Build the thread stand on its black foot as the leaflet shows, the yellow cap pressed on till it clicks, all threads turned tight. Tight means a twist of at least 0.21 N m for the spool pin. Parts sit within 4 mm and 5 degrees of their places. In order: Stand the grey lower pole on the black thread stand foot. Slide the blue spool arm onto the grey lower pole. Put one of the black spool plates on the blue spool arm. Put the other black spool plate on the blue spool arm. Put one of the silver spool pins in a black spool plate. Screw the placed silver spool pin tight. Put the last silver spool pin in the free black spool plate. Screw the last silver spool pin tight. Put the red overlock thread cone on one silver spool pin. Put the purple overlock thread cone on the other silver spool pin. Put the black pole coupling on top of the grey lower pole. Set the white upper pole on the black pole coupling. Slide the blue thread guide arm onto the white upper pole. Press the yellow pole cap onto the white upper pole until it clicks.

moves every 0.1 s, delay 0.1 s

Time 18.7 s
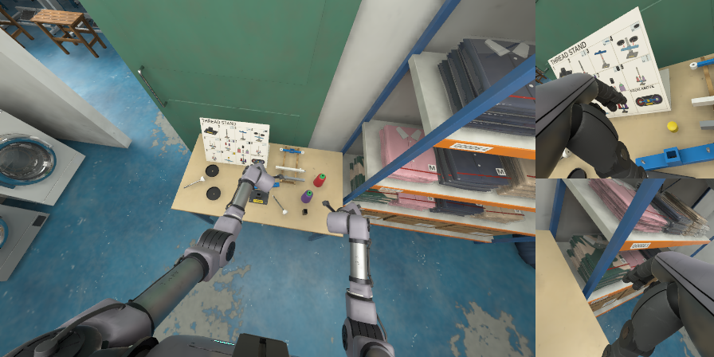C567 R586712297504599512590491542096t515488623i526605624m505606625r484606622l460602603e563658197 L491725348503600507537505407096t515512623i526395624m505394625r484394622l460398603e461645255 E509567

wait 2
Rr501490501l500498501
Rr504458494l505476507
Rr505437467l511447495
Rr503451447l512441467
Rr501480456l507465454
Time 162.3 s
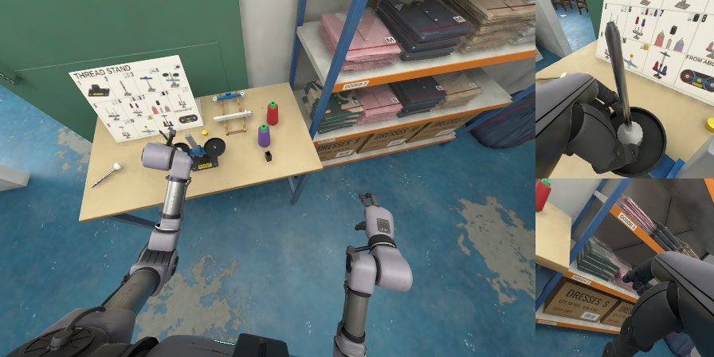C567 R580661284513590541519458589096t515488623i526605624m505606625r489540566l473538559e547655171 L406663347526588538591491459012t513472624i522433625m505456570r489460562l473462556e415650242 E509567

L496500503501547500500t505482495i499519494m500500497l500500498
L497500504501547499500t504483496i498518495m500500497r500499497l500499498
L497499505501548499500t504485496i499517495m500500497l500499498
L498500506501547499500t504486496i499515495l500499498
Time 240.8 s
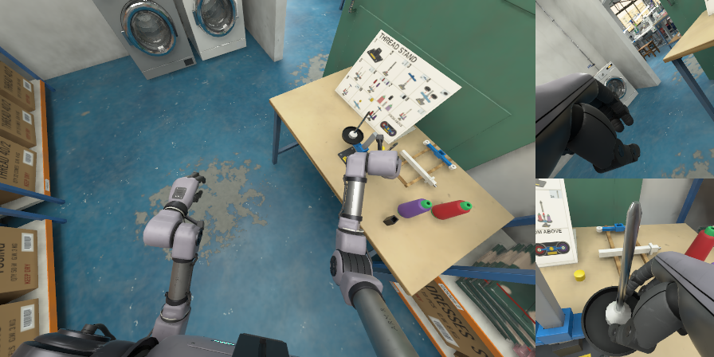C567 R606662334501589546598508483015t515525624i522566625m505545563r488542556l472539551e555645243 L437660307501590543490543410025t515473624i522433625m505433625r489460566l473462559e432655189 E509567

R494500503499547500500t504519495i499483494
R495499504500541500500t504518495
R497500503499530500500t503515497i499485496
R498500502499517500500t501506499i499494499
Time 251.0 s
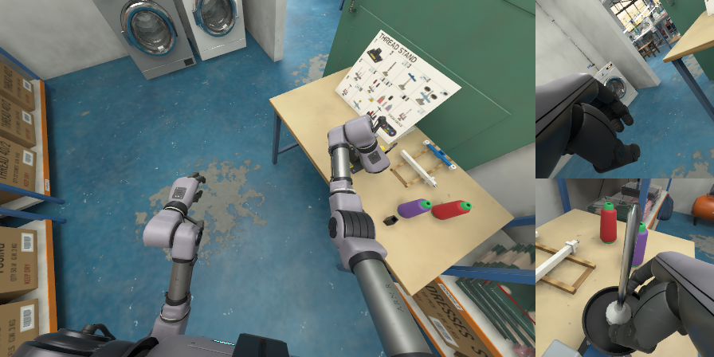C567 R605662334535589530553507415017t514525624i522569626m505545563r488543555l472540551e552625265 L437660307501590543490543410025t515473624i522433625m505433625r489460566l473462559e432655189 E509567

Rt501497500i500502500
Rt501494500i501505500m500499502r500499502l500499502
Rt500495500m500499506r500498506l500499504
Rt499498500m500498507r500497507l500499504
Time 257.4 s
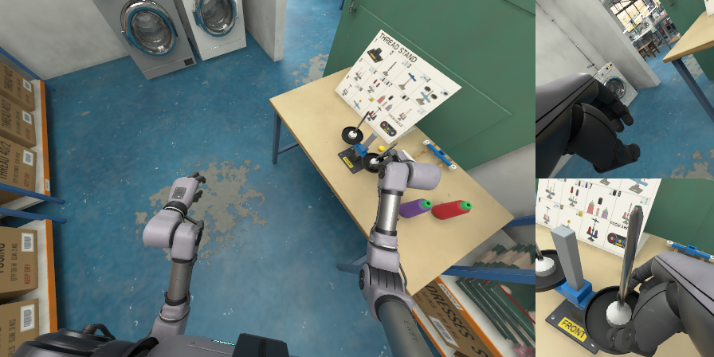C567 R607662334465589528572506569024t515519624i523573626m505544574r489540566l473538559e576647231 L437660307501590543490543410025t515473624i522433625m505433625r489460566l473462559e432655189 E509567

R504499506500447502500
R503499506500449501500
R501499506500454501500
R500500505500461501500t500502501i500497500
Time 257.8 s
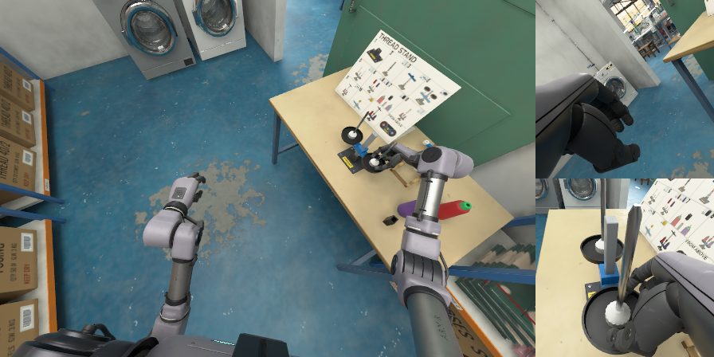C567 R608662335455589495503507600024t515519624i523573626m505544574r489540566l473538559e593633239 L437661307501590543490543410025t515473624i522433625m505433625r489460566l473462559e432655189 E509567

R499500504500472501500t500504501i499494500
R498500501500482500500t500505500
Rt500506500i500496500
R500501499499502499500t500507499i499494499m500500499
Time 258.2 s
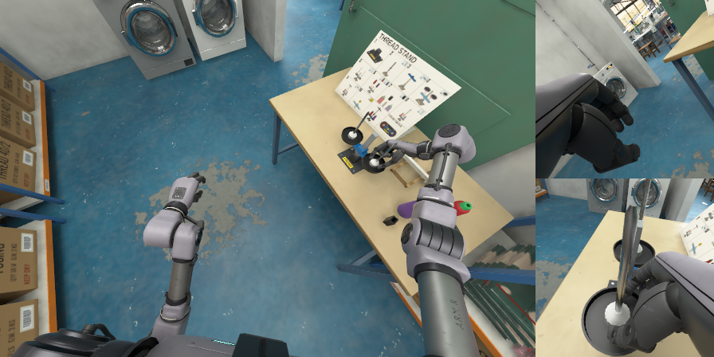C566 R607662336459589479466506594017t515523625i522568626m505544574r489540566l473538559e593616256 L437660307501590543490543410025t515473624i522433625m505433625r489460566l473462559e432655189 E509567

R501501498499513500500t501515496i499485495m500500497r500501498l500500498
R501500497500525500500t502520494i498479493r500500497
R501501495500536500500t503516495i499483494m500500497r500500497l500500497
R500501494500543500500t504513497i499486496m500500497r500500497
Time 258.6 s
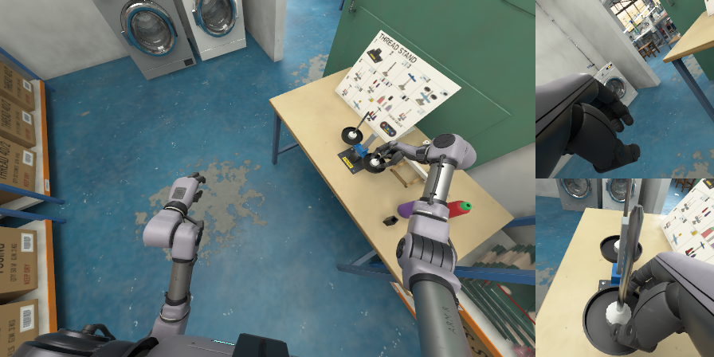C567 R608662336456589490492507599013t513527624i522566625m505544572r489540563l473538557e594624249 L437660307501590543490543410025t515473624i522433625m505433625r489460566l473462559e432655189 E509567

R498500494501547500500t504512497i499487496m500500497r500500497l500500498
R497500495501547501500t504511497i499488496m500500497r500500497l500500498
R497500496501548501500t503510498m500500497r500501497l500500498
R497500496501548500500i499489497m500500497r500501497l500501498
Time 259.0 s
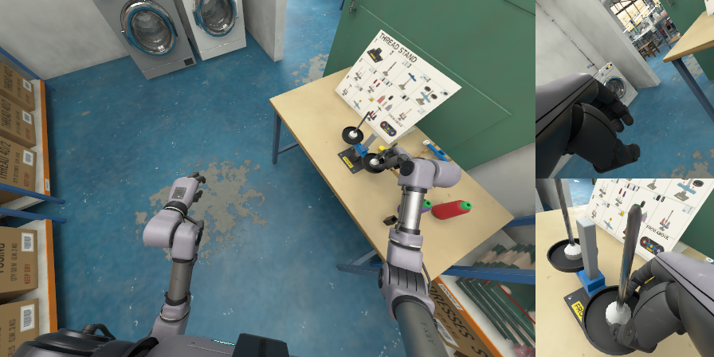C567 R607663334459589521558507581014t514526624i522566625m505544568r489540559l473538555e587641232 L437660307501590543490543410025t515473624i522433625m505433625r489460566l473462559e432655189 E509567

R496500496500548500500t503512497i499488496m500500497l500501498
R495500497500548500500t503514497i499487496m500500497r500501498l500501498
R494500499500549499500t502513497m500501498
R494500500499548499500t502514497r500501499l500501499
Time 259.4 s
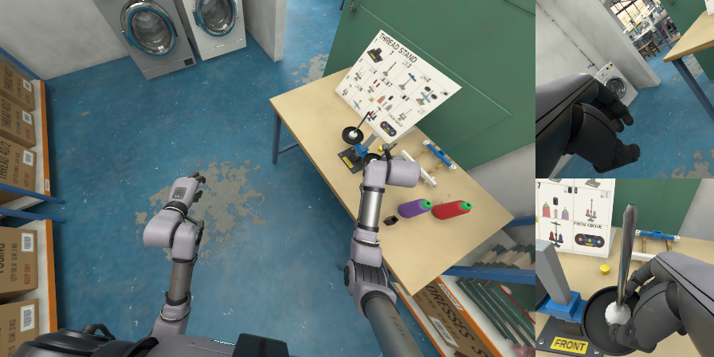C567 R607663334483588544597508522014t515526624i522566625m505544564r488542556l473539552e566648234 L437660307501590543490543410025t515473624i522433625m505433625r489460566l473462559e432655189 E509567

R494500501499548500500m500501499l500501499
R494500502499548500500r500501500
R494500503499549499500t504513497
R495500503499545499500
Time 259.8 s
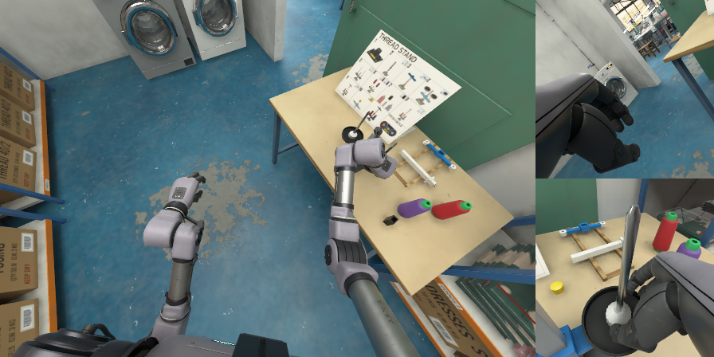C567 R606663334516589543587508452014t514526624i522566625m505545562r488543556l472540551e552641248 L437660307501590543490543410025t515473624i522433625m505433625r489460566l473462559e432655189 E509567

R496500503500537500500
R498500503500525500500t502508498i499492498
R499500501499513500500t500502500i500498500
Rt500499500i500501500
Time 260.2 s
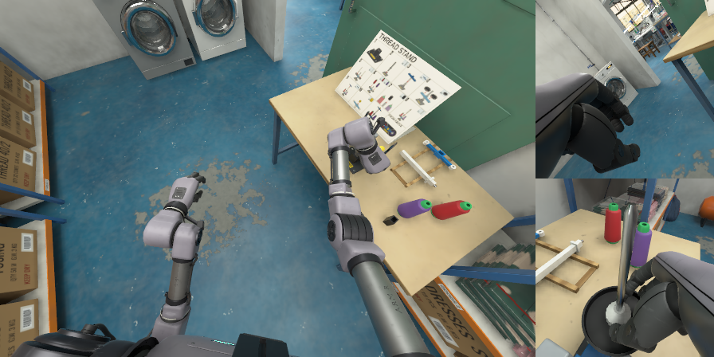C567 R605663334535588531555507417015t514526624i522567625m505545562r488543556l472540551e552627263 L437661307501590543490543410025t515473624i522433625m505433625r489460566l473462559e432655189 E509567

R499500500
Rt500499500
Rt500499500i500501500
Rt500496500i500503500
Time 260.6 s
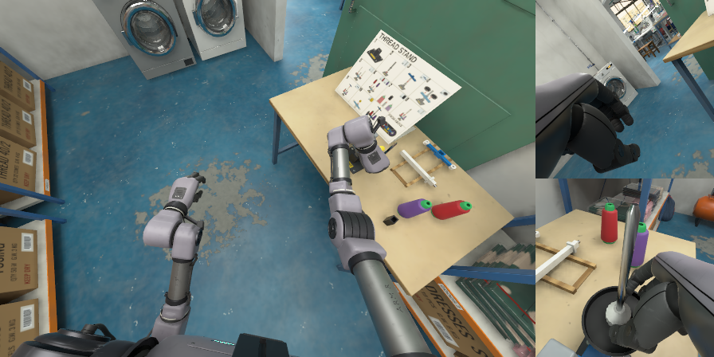C567 R605663334535589530554507416017t514524624i522568626m505545562r488543556l472540551e552625264 L437660307501590543490543410025t515473624i522433625m505433625r489460566l473462559e432655189 E509567

Rt501495500i501505500m500499504r500498504l500499503
Rm500498507r500499505l501498505
Rm500498507r500499505l501498506
R501500500500495500500m500500506r500499505l500499505
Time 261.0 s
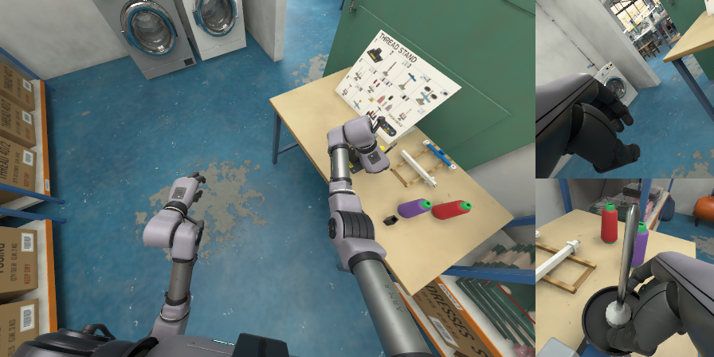C567 R605663334535589530554507416023t515520624i523573626m505543568r488542560l473538555e552625264 L437660307501590543490543410025t515473624i522433625m505433625r489460566l473462559e432655189 E509567

R501499499500487500500m500500505r500499504
R502499497500476500500r500499504l500500502
R503499496500466500500m500500502
R505499496500458500500
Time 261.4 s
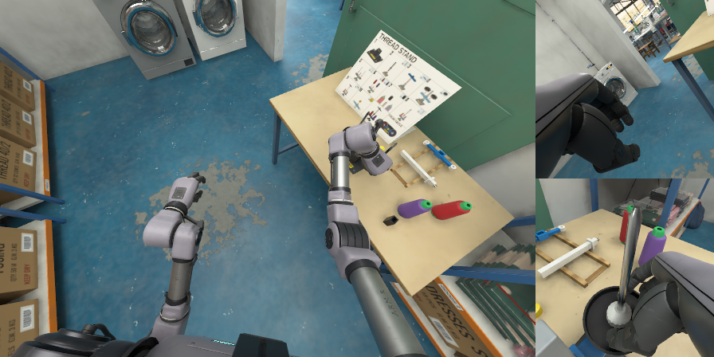C566 R605662334525589538575507434024t515519624i523574626m505543574r489540565l473538559e551632258 L437660307501590543490543410025t515473624i522433625m505433625r489460566l473462559e432655189 E509567

R506499498501452500500
R507499499501447500500
R507500500500447500500
R507500502501446500500
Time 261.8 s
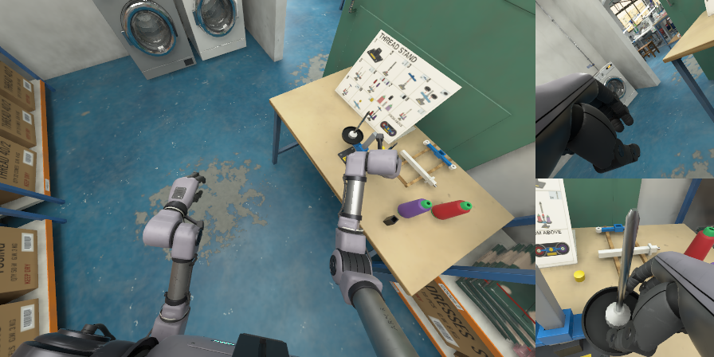C567 R606662334492589545600508502024t515519624i523574626m505543574r489540566l473538559e557646241 L437660307501590543490543410025t515473624i522433625m505433625r489460566l473462559e432655189 E509567

R506499503501447500500
R505499504501446500500
R505499505500446501500
R505499506500446501500
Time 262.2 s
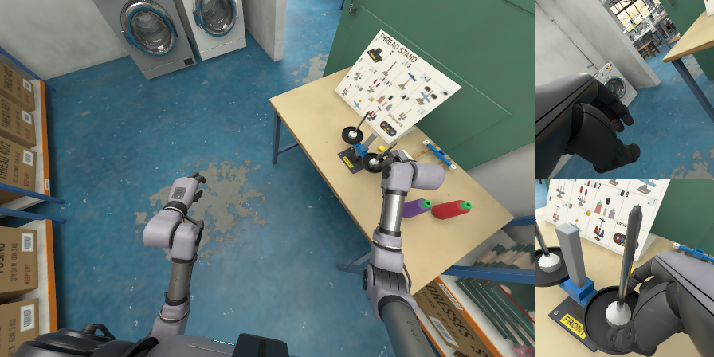C567 R607662334463589525567507574024t515519624i523574626m505543574r489540566l473538559e578646231 L437660307501590543490543410025t515473624i522433625m505433625r489460566l473462559e432655189 E509567

R504499507500448501500
R502499506500451501500
R500500505500457501500i500499500
R499500504500466501500t500504500i499496500
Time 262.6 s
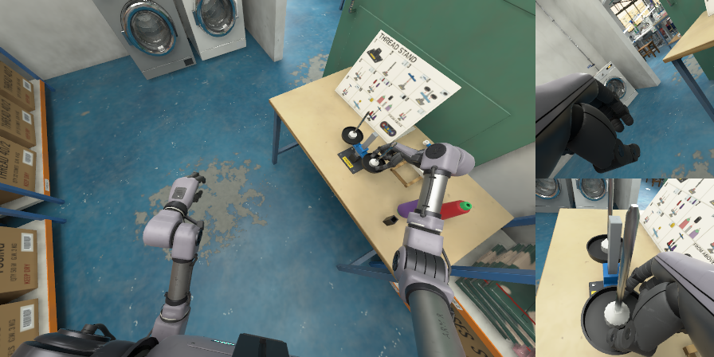C567 R608662335456589492497507600024t515519624i523574626m505543574r489540566l473538559e593631242 L437660307501590543490543410025t515473624i522433625m505433625r489460566l473462559e432655189 E509567

R499499503500475501500t500505500i499495500
R499499501500486500500i499495500
Rt500504500i499496500
R500501499500507500500t501502500
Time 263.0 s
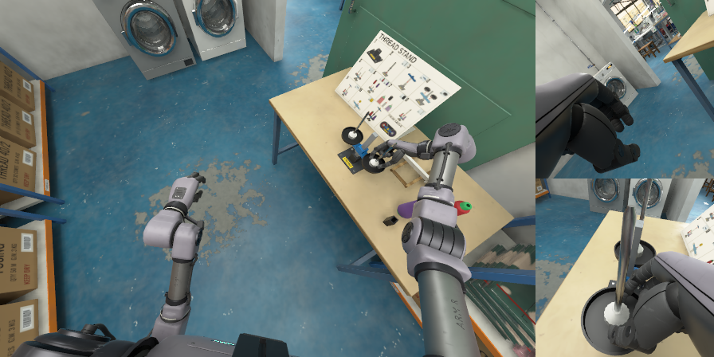C566 R608662336459589479466506594018t515523624i522568626m505543574r489540566l473538559e593615257 L437660307501590543490543410025t515473624i522433625m505433625r489460566l473462559e432655189 E509567

R501501498500518500500t501513497i499486496m500500498r500500498l500500498
R501502496499530500500t502524493i498477491m500500497r500500497
R500501494500539500500t503526491i498476490m500500497r500500497l500500497
R499501494501545500500t504524493i498478492m500500497r500500497
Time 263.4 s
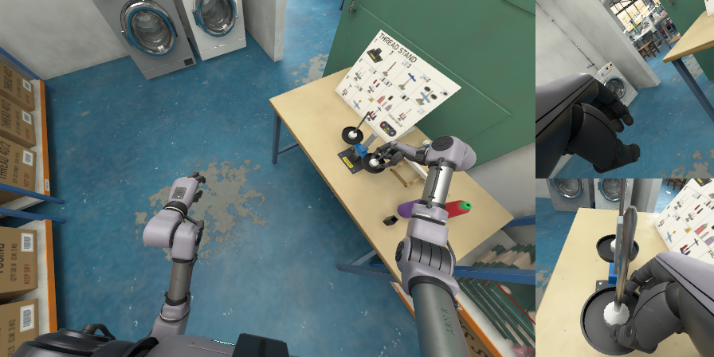C567 R608663336455589492498508600013t512526624i522565625m505543572r489540564l473538558e594626247 L437660307501590543490543410025t515473624i522433625m505433625r489460566l473462559e432655189 E509567

R498500494501548501500t506522494i498479492m500500497r500500497l500500498
R497500495501548501500t507520495i498480493m500500497r500500497l500500498
R496500496501549500500t507517496i499482494m500500497r500500497l500500498
R495500497500549500500t506514497i499485495m500500497r500501497l500501498
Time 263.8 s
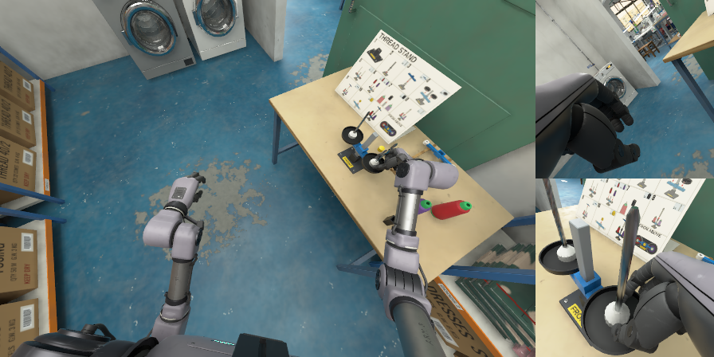C567 R608663334461589524564507577013t512527624i522566625m505543568r489540560l473538555e586643231 L437661307501590543490543410025t515473624i522433625m505433625r489460566l473462559e432655189 E509567

R495500498500549500500t505512497i499487496m500500497r500501497l500501498
R494500499500548500500t504510498i499489497m500500497l500501498
R494501500500549500500t504509498i499490497m500501498r500501499l500501498
R494501501500548499500m500501498
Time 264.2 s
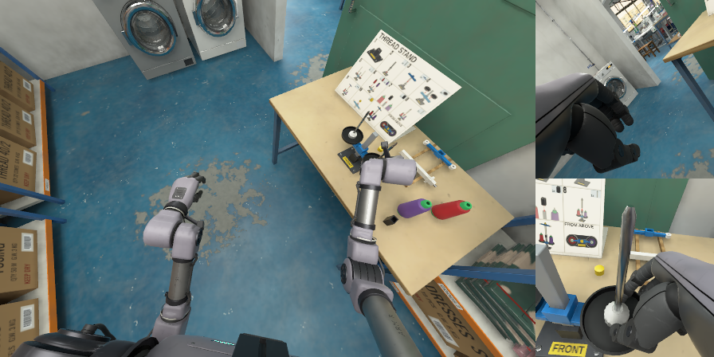C567 R607662334486589544599508515014t514526624i522566625m505543564r488541557l473539552e564648235 L437661307501590543490543410025t515473624i522433625m505433625r489460566l473462559e432655189 E509567

R493500502500549499500m500501499r500502499l500501499
R493500503500549500500t504511498i499489497r500501499
R494500504500548500500t504513497i499487496
R495500504499541499500t504513497i499486496
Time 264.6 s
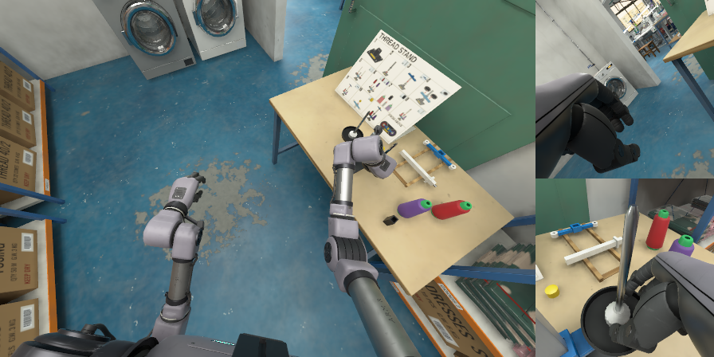C567 R605663334519589542583508445014t514526624i522566625m505545563r488543556l472540551e552640250 L437661307501590543490543410025t515473624i522433625m505433625r489460566l473462559e432655189 E509567

R497499504499532500500i499487496
R498500502500521500500t502506499i500494498
R499500501t500499500i500499500
Ri500501500
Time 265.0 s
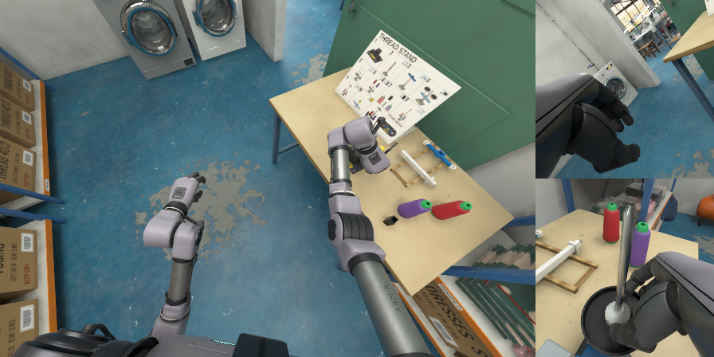C566 R605663334535589530554507416014t514526624i522567625m505545563r488543556l472540551e552626263 L437660307501590543490543410025t515473624i522433625m505433625r489460566l473462559e432655189 E509567

Rt500499500
Rt500499500
R500500500500501500500t500498500i500501500
R500500500t500495500i500505500m500500501r500500501l500500501
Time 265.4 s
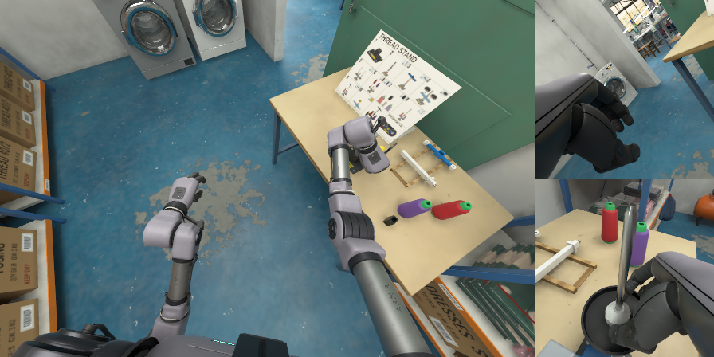C567 R605663334535589530554507416017t514524624i522568626m505545563r488543556l472540551e552625264 L437660307501590543490543410025t515473624i522433625m505433625r489460566l473462559e432655189 E509567

Rt501496500i501506500m500499505r500499505l500499504
Rt501497500i500504500m500498507l501498505
Ri500501500m500499507r500499505l501498506
R500499499500495500500m500500506r500499505
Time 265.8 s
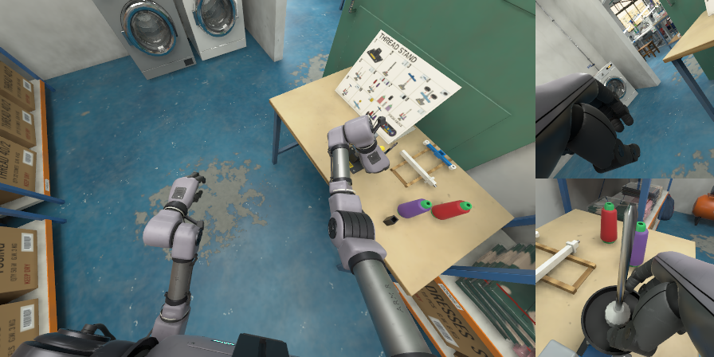C567 R605663334535589530553507416023t515520624i523574626m505543569r488542560l473538555e552625264 L437660307501590543490543410025t515473624i522433625m505433625r489460566l473462559e432655189 E509567

R501499499499487500500r500499504l500500503
R502499498499476500500r500499503
R503499497500467501500r500499502
R505499496500458500500m500500501
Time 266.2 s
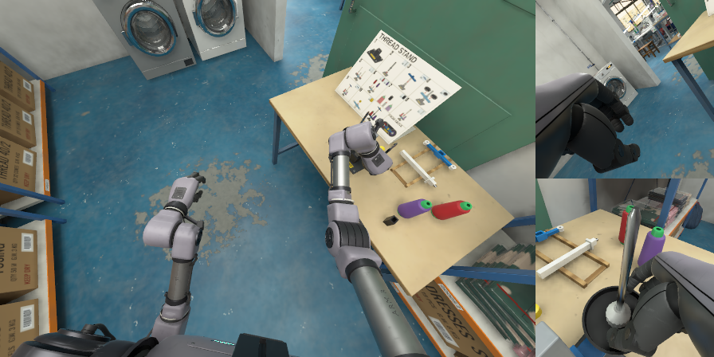C566 R605662334525589537574507433023t515520624i523574626m505543573r489540565l473538559e551631259 L437660307501590543490543410025t515473624i522433625m505433625r489460566l473462559e432655189 E509567

R506499498500451500500
R507500499501448500500
R507499500501448500500
R506499501501447500500
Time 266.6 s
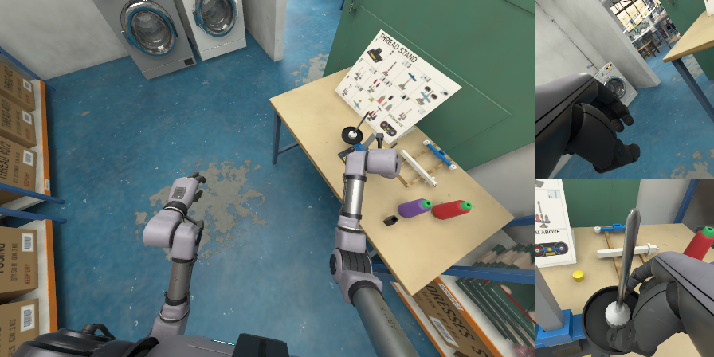C567 R606662334493589545600508500023t515520624i523574626m505543574r489540566l473538559e556645242 L437660307501590543490543410025t515473624i522433625m505433625r489460566l473462559e432655189 E509567

R506499503501446500500
R506499504500447501500
R505499505500447501500
R504499506501447501500
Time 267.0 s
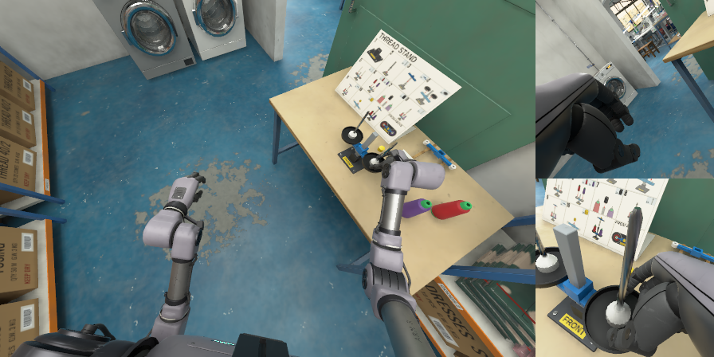C567 R607662334463589525568507573023t515520624i523574626m505543574r489540566l473538559e578646231 L437660307501590543490543410025t515473624i522433625m505433625r489460566l473462559e432655189 E509567

R503499506500448502500
R502499506500450502500
R501500507500456501500
R500500505500465501500t500503500i500496500
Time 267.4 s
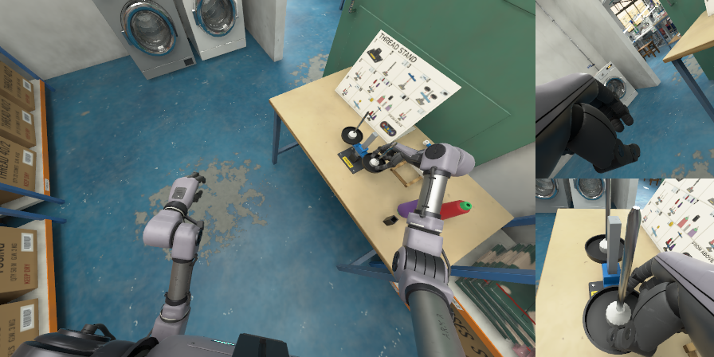C567 R608662335455589492498508600023t515520624i523574626m505543574r489540566l473538559e593631241 L437660307501590543490543410025t515473624i522433625m505433625r489460566l473462559e432655189 E509567

R498500503500475501500t500504500i499495500
R499500500500485500500i500495500
Rt500503500i500495500
R501500499500506499500t500503500i500497500
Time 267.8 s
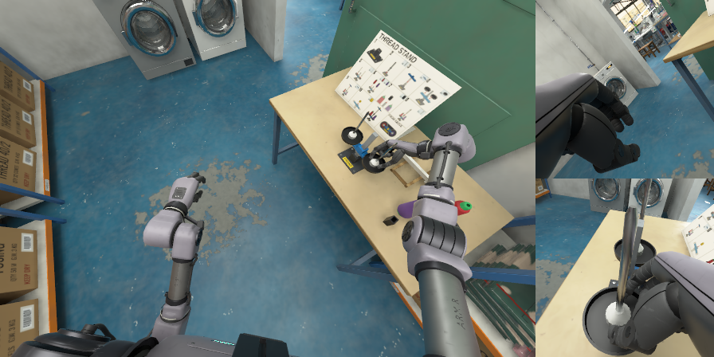C566 R608662336459589478465507594017t515523624i522568626m505543574r489540566l473538559e593614257 L437660307501590543490543410025t515473624i522433625m505433625r489460566l473462559e432655189 E509567

R501500499500517500500i500499500
R501502496500528500500t501506499i500492498m500500499
R500501495500538500500t502517496i498481494m500500497r500500497l500500498
R499501494500543500500t503525493i498474490
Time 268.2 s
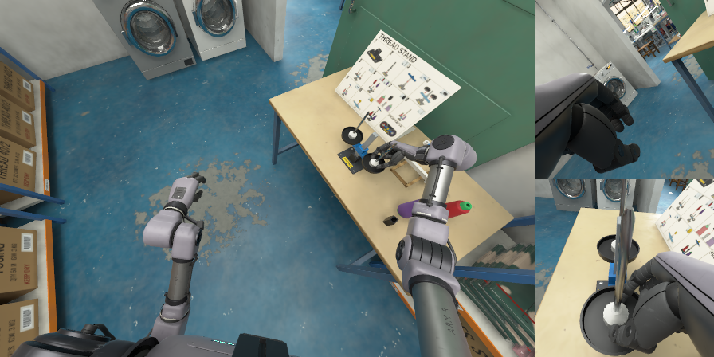C567 R608662336455589492497508600015t514525624i522566626m505543574r489540566l473538559e594625248 L437660307501590543490543410025t515473624i522433625m505433625r489460566l473462559e432655189 E509567

R497501494500545501500t503522494i498479492m500500497r500500497l500500497
R496501495501547501500t504519495i498480493m500500497r500500497
R495501496501548500500t505515496i498484494m500500497r500500497l500500498
R494501497501547500500t505512497i499487496m500500497r500500497l500500498
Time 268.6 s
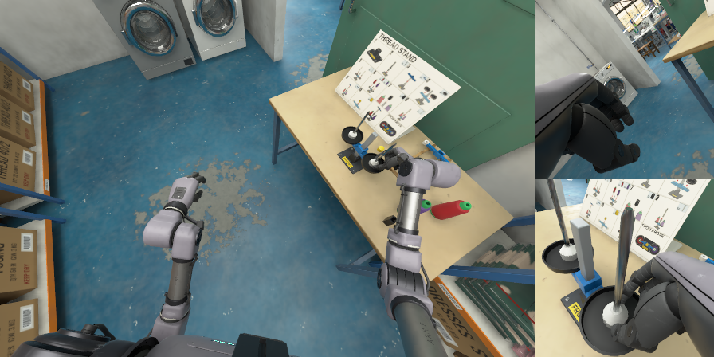C567 R608662334460589522561508579012t512527624i522565625m505543569r489540561l473538556e586642232 L437661307501590543490543410025t515473624i522433625m505433625r489460566l473462559e432655189 E509567

R494501498500549500500t505509498i499489497m500500497r500501497l500500498
R494501499500548500500t505508499i499491498m500500497r500501497l500501498
R493500501500548499500t504507499i499492498m500500497l500501498
R492501502500548499500i499493498r500501499l500501498
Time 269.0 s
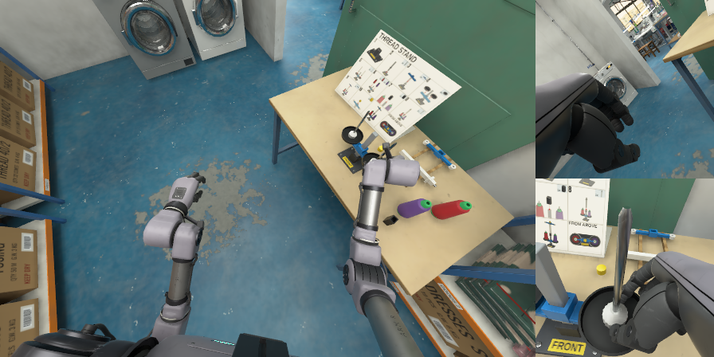C567 R607662333484589543598508518014t514525624i522565626m505543566r488541558l473538553e566648235 L437661307501590543490543410025t515473624i522433625m505433625r489460566l473462559e432655189 E509567

R492501503499548499500t503506499i499494498m500501499r500502499l500501499
R493501504499548499500t503504499m500501500r500501501
R493500506500548499500t503505499m500501501l500500501
R494500505500544500500t503507499i499490498
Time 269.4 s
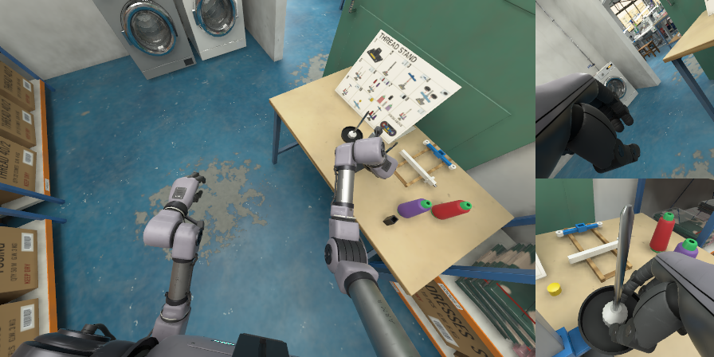C567 R606663334518589542585508448014t515526624i522566626m505544564r488542557l472539552e552641249 L437661307501590543490543410025t515473624i522433625m505433625r489460566l473462559e432655189 E509567

R496500505499534500500t503511498i499485496
R497500503499522500500t501506499i499491498l500500499
R498500502500511500500t500500499i500499500
Rt500499500i500501500
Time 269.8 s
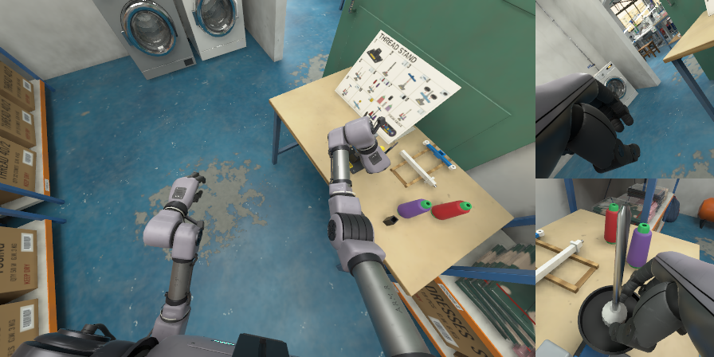C566 R605662334534589530555507417014t515527624i522567626m505545565r488542558l472539552e552626263 L437660307501590543490543410025t515473624i522433625m505433625r489460566l473462559e432655189 E509567

Rt500499500i500501500
Rt500498500i500501499
R500500500l500500501
Rt500495500i500504499
Ri501505500m500499504r500499503l500499503
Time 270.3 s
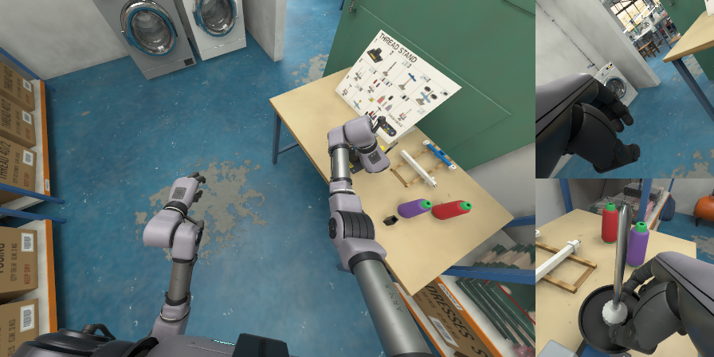C567 R605662334535589530554507416017t514524624i522569626m505545565r488542558l472539552e552625264 L437660307501590543490543410025t515473624i522433625m505433625r489460566l473462559e432655189 E509567

Rm500499505r500499505l500499505
R501500500500498500500t501498501m500500506r500499505l500499505
R503499501500490500500i500500501m500500505r500499504l500499504
R505499500499481499500i500499500r500499503
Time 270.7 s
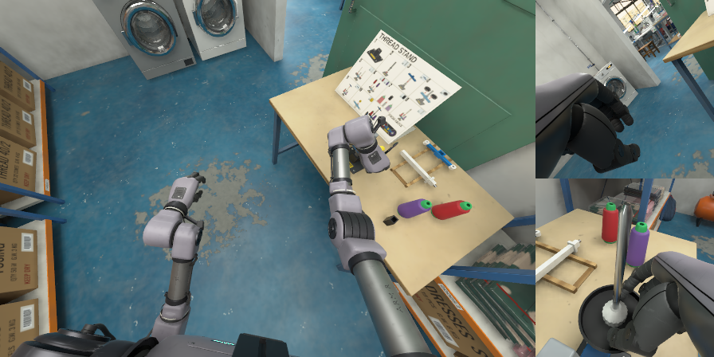C567 R605662334534589530555507417024t515520624i523574625m505544570r489541563l473538557e552626264 L437660307501590543490543410025t515473624i522433625m505433625r489460566l473462559e432655189 E509567

R505499498500471499500i500499500m500500502
R504499497500462500500r500500501
R505499497500455500500
R506500498500449500500
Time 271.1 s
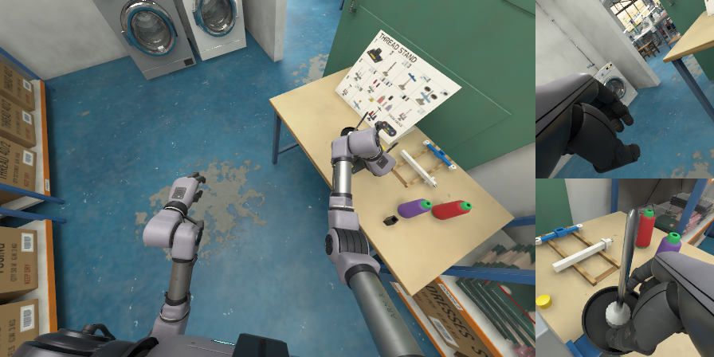C567 R606662335519589541584507447024t515519625i523573626m505544574r489540566l473537559e552637253 L437660307501590543490543410025t515473624i522433625m505433625r489460566l473462559e432655189 E509567

R507500499500448500500
R507499501500446500500
R506499503500447501500
R505499504500447501500
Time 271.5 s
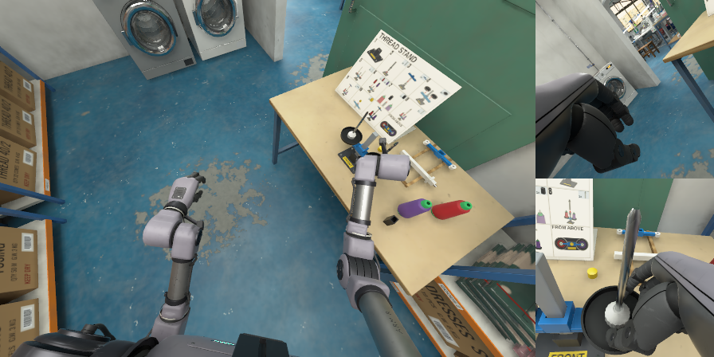C567 R608662334484590542597506523024t515519625i523573626m505544574r489540566l473537559e564647237 L437660307501590543490543410025t515473624i522433625m505433625r489460566l473462559e432655189 E509567

R505499504500447501500
R505500504500447502500
R504500506500448502500
R503499507500448502500
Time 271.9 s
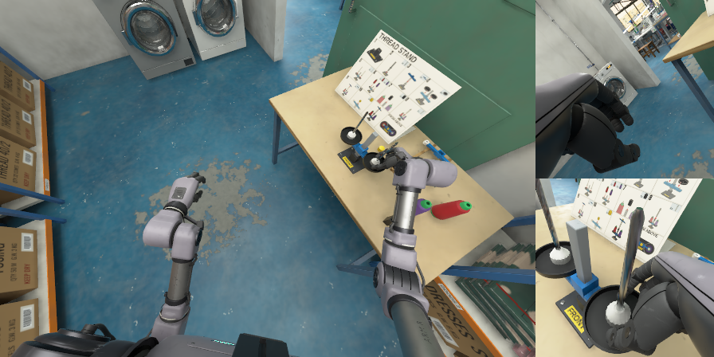C567 R608662335459590516551508586024t515519625i523573626m505544574r489540566l473537559e587641233 L437661307501590543490543410025t515473624i522433625m505433625r489460566l473462559e432655189 E509567

R502499506500454501500
R501499505500462501500t500503500i500497500
R498500503500471501500t500506500i500494500
R498500502500480501500t500509500i499491500
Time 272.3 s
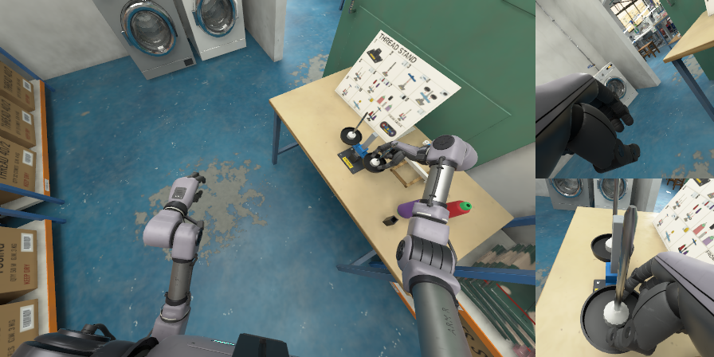C567 R609663336457589486484508598023t515520625i523573626m505544574r489540566l473537559e594622250 L437660307501590543490543410025t515473624i522433625m505433625r489460566l473462559e432655189 E509567

R499500500500490500500t500510500i499490500
Rt500501500i500498500
Rt501516495i499483494m500500499r500500499l500500499
R500501499500501500500t503531487i497469485m500500497r500500497l500500498
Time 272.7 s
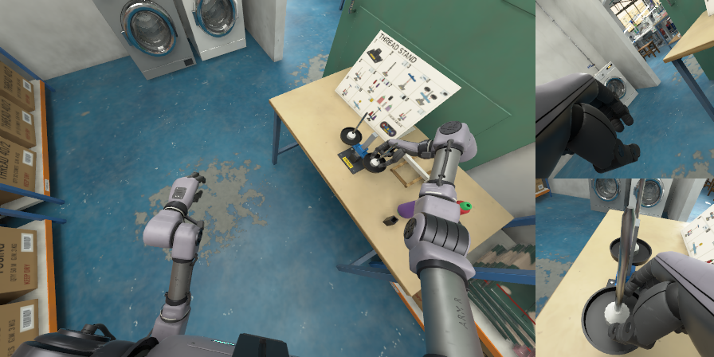C566 R609662336460589479466507594015t515526625i522567627m505544574r489540566l473537559e593612259 L437661307501590543490543410025t515473624i522433625m505433625r489460566l473462559e432655189 E509567

Rt505540481i497462479l500500497
Ri497462479m500500497r500500497
Rt509539482i497461478m500500497r500500497l500500498
Ri497460478m500500497l500500498
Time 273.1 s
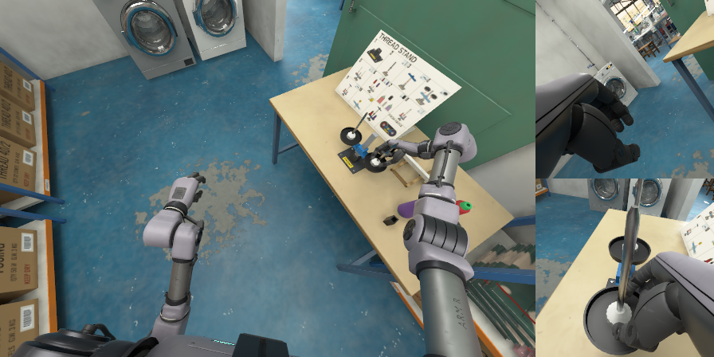C567 R609663336459589479467507594011t511529623i522565626m505544571r489540563l473537556e593613258 L437660307501590543490543410025t515473624i522433625m505433625r489460566l473462559e432655189 E509567

Rm500500497r500500497l500500498
R500499501500500500500
Rt511539482m500500497r500501497l500501498
R499499501
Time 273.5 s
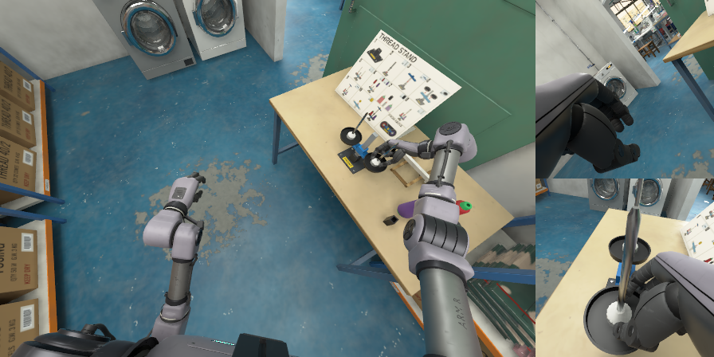C567 R609662336460589479467508594011t511529624i522566626m505544567r489540559l473537554e593613258 L437660307501590543490543410025t515473624i522433625m505433625r489460566l473462559e432655189 E509567

Rt511538482m500500497r500501498l500501498
hold
hold
R501500500500507500500t511538482i497461478m500501499r500502499l500501499
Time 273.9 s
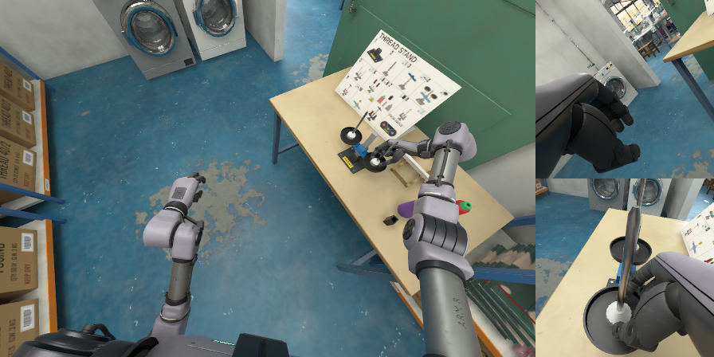C567 R608662336460589478467508594011t512529624i522566626m505544564r488542556l473539552e593613259 L437660307501590543490543410025t515473624i522433625m505433625r489460566l473462559e432655189 E509567

R501500499500513500500
R500500498501516500500
R500500498501518500500
R500500497500518501500
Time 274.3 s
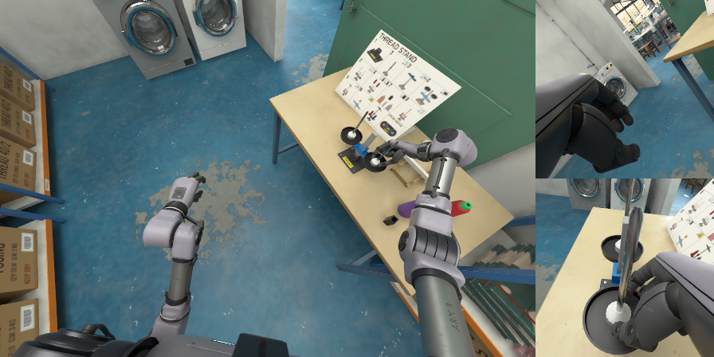C567 R609662336457589485482508598012t513529624i522566626m505545563r488543555l472539551e594622251 L437660307501590543490543410025t515473624i522433625m505433625r489460566l473462559e432655189 E509567

R500500497500518501500
R499500498501518500500
R499500498501518500500
R499500498500518500500
